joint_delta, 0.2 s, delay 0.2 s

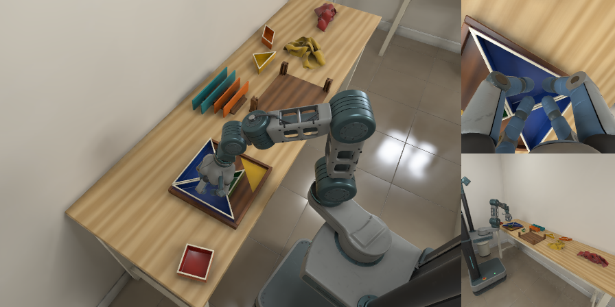R joints 12 -47 1 118 -3 43 39, 532 192 109, 22 19 -96, 97 -7 21, 24, tips 0 -22 158, 22 0 157, 0 21 158, -21 0 158. Torso joints 575. Base. Camera 163 541 963, 38 -47 -80, -76 -65 2

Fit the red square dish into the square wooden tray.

R377451472541580467714501t500500500i500500500m500500500r500500500 B500500500
